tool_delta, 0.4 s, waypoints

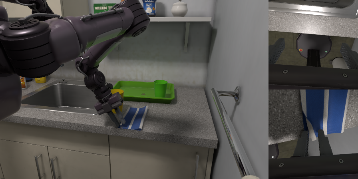R -62 417 763, 47 88 -5, 88 -47 -9, 18. L -386 188 901, 0 100 0, 97 0 -23, 110. Camera 441, 0 33 94, 100 0 0

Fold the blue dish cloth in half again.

R502502487500500500499 L500501500
